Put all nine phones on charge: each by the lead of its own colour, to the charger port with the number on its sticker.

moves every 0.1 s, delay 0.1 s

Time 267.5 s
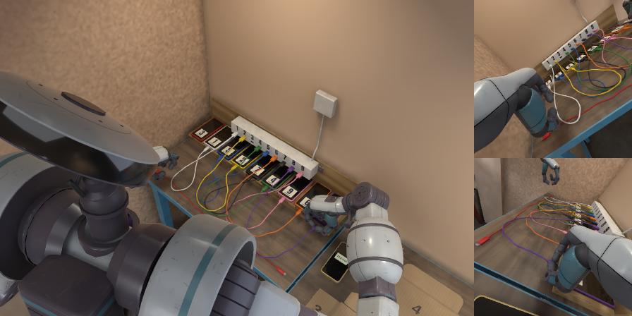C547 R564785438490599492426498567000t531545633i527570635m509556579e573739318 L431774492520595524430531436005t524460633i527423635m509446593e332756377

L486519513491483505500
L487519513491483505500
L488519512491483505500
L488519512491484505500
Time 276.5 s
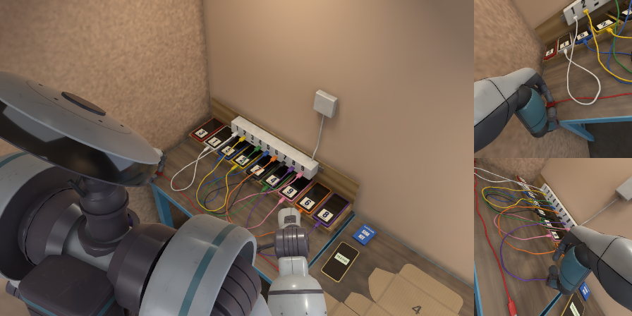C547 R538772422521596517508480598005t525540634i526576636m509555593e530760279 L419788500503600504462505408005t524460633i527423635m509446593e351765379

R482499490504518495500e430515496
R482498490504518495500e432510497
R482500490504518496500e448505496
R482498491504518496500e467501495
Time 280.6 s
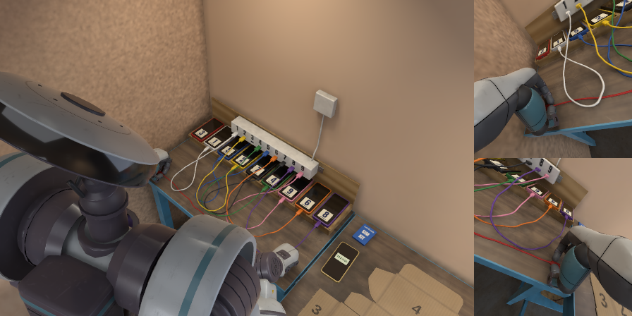C547 R532795404505600505572493569000t524544633i527572635m509555593e504762268 L423796506503600505454505411000t524454633i527430635m509446593e352764384

R500503500m500500498 Lt500496500
Rt501503498i501497498m500500497 Lt500499499i500502499m500500499
Lt501497498i501503498m500500498
Lm500500497
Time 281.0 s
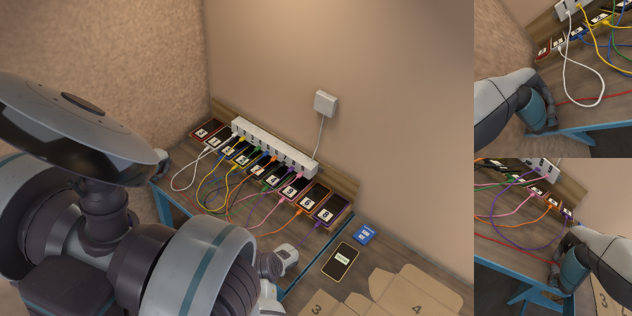C547 R532795404505600505572493569000t524544632i527571635m509555591e504762268 L423796506503600504454505411000t524452633i528433635m509446593e352764384

R500501500 Lm500500497
R499498500 L500498500i500503499m500500497
R498494500 L500493499
R494488496502502499500 L496487493502501499500
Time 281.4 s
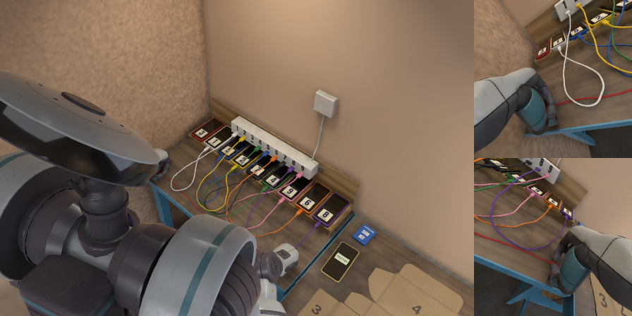C547 R532794404505600505572493569000t524545632i528571635m509555590e504762268 L423796506503600504454505411000t524452633i528433635m509446589e352764384

R487483489503505497500t500503499i500496499m500500499e482497489 L490483486503501497500
R478482480505508496500 L482481476505501495500
R473481476506510495500t501505498i501495498m500500498 L478480471506502494500
R476484478505510495500e459490478 L480483473505502495500
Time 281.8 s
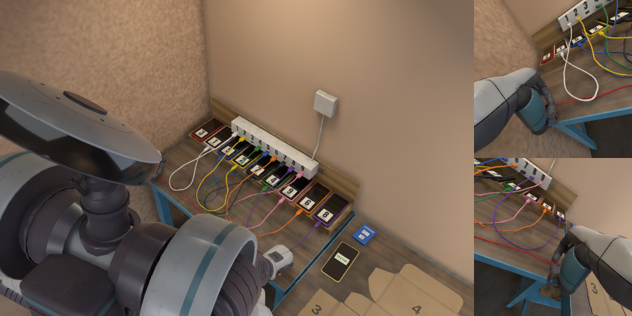C547 R525787399509599510577487562000t524544633i527571635m509555589e497761264 L418788499508599510453513413000t524452633i528433635m509446588e346763378

R482487484504507496500t501506498i501494497m500500498e480490483 L485487481504501496500
R491494493502504498500e495494490 L493495490
Rt501507497i501493496 L499499497
R501502500
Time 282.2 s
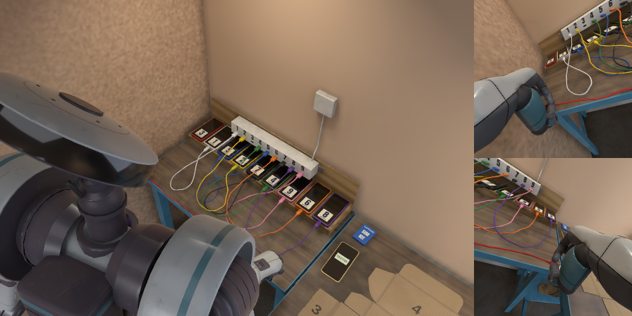C547 R519782393515598515582480554000t524545633i527571635m509555587e486757256 L412783492513598515453519414000t524452633i528433635m509446588e338760366

Rt501509496i502492496m500500499
L499500500
hold
Rt501510496i501490495m500500499
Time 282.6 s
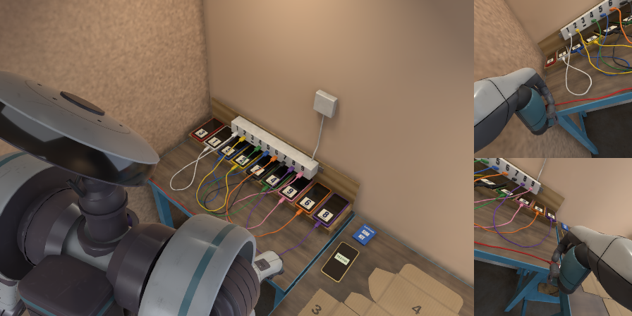C547 R519783393514598514582480554000t525545633i528571635m509555586e486757256 L412784492513598515453519414000t524452633i528433635m509446588e338760366

hold
Rt501511495i502489494m500500499
hold
R499500499t501512494i502488493m500500499 L500501499
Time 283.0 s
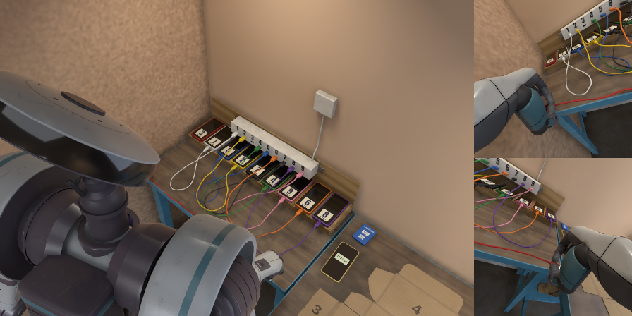C547 R519783393514598514582480554000t524545633i527571636m509555585e486757256 L413784492513598515453519414000t524452633i528433635m509446588e338760366

R499500496 L500501496 B503501500
R500500493t501513493i502487492m500500499 L500500493 B506503500
R501501491 L500500491 B509504500
R500501489 L500501489 B511505500
